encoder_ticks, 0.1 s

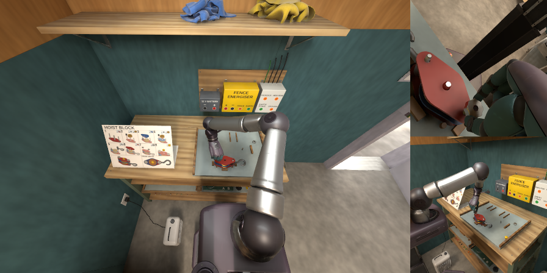R joints 16 74 54 82 -48 92 -155, 465 89 103, -1 1 -100, -91 -41 0, 11, tips 16 28 124, 15 63 126, 7 45 63, -10 43 56, -22 42 50. Torso joints 824. Base. Camera 20 156 864, 63 2 -78, 3 -100 0
2232,2895,2663,2976,1501,3092,279,11,16,28,124,15,63,126,7,45,63,-10,43,56,-22,42,50,824,0,0,2048

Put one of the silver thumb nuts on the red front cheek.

2229,2904,2658,2972,1496,3086,279,0,17,46,119,18,45,120,7,45,63,-10,43,56,-21,41,51,824,0,0,2048
